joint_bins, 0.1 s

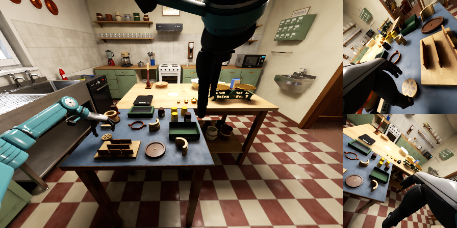R joints 137 4 -76 90 -88 104 -94, 407 47 376, 0 0 -100, 100 0 0, 96, tips 15 -12 123, 21 106 124, 4 106 125. L joints 54 70 -32 58 100 -72 -54, 508 578 50, 1 0 -100, -87 50 -1, 68, tips 15 -5 124, 24 -88 125, 6 -88 125. Torso joints 275. Camera 165 33 474, 80 31 -51, 36 -93 0

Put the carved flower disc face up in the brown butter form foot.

128 128 128 128 128 128 128 255 128 128 128 128 128 128 128 128 128 124 125 128 125 129 132 124 125 128 124 128 128 132 128 127 132 128 128
